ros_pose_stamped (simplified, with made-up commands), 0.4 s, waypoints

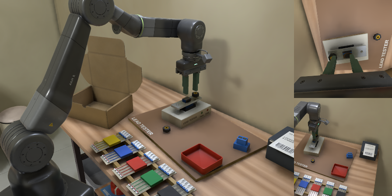R 609 -254 127, -1 0 -100, -92 39 1, 38. Camera -302 -662 573, 75 50 -43, 54 -84 -5
pose: {position: {x: 0.6089, y: -0.2540, z: 0.1271}, orientation: {x: 0.553, y: -0.833, z: -0.004, w: 0.004}}
gripper: {position: 0.0380}

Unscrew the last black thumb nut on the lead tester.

pose: {position: {x: 0.6432, y: -0.2601, z: 0.1214}, orientation: {x: 0.422, y: -0.906, z: -0.001, w: 0.002}}
